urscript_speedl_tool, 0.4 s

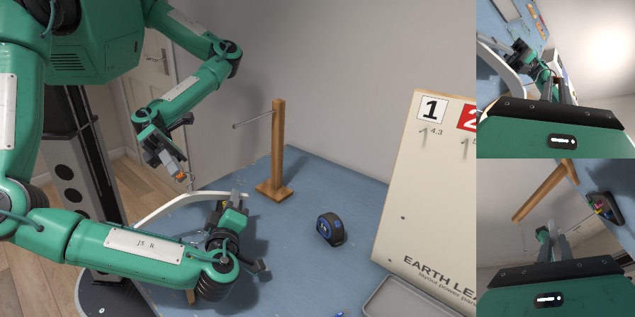R -30 432 566, 13 -8 99, -48 87 13, 17. L -138 325 516, 48 16 -86, -41 -83 -38, 13. Camera 554, -2 50 87, 100 4 0

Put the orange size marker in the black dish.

speedl(in_tool([0.000, 0.000, 0.000, 0.00, 0.00, 0.00]), a=5) # right
rq_move(254) # right
speedl(in_tool([-0.013, -0.005, -0.002, -0.18, 0.00, 0.71]), a=5) # left
rq_move(254) # left
